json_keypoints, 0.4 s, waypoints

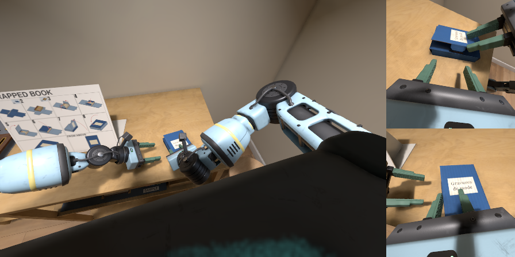R 434 -26 62, 74 19 -65, 25 -97 1, 37. L 459 68 49, 19 -79 -59, -98 -22 -1, 66. Base. Camera 149 -21 572, 58 -17 -79, -28 -96 0
{"right": {"points": [345.7, -49.1, 139.5, 427.2, 1.2, 61.9, 441.7, -53.8, 62.2]}, "left": {"points": [436.2, 162.7, 118.8, 416.6, 58.6, 48.0, 500.5, 77.5, 49.2]}, "base": [0.0, 0.0, 0.000]}

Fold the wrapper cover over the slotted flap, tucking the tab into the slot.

{"right": {"points": [346.4, -50.4, 138.5, 428.0, -0.2, 60.9, 442.3, -54.9, 61.2]}, "left": {"points": [436.2, 162.7, 118.7, 416.6, 58.5, 47.9, 500.6, 77.4, 49.1]}, "base": [0.0, 0.2, 0.000]}
